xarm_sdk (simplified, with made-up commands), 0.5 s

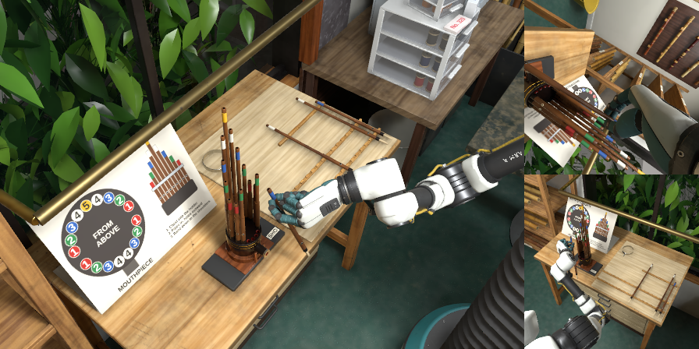R 551 -473 300, 39 -87 -28, 87 45 -19, 4, tips 14 37 124, 24 57 125, 6 57 125, -10 43 56, -22 42 51. Base. Camera 933 35 1136, -36 -54 -76, -83 56 0
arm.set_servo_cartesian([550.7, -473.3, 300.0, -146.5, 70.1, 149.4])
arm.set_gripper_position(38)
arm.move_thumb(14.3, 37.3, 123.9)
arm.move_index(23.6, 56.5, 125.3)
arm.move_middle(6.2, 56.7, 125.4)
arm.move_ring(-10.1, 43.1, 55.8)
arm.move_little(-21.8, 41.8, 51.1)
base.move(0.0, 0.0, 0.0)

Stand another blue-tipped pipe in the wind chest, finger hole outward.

arm.set_servo_cartesian([539.4, -479.4, 362.4, -171.6, 85.5, 113.3])
arm.set_gripper_position(0)
arm.move_thumb(14.8, 50.3, 119.1)
arm.move_index(22.7, 50.2, 123.1)
arm.move_middle(5.9, 50.4, 122.3)
arm.move_ring(-10.4, 42.6, 55.9)
arm.move_little(-21.1, 41.0, 51.8)
base.move(-0.1, 0.0, 0.0)
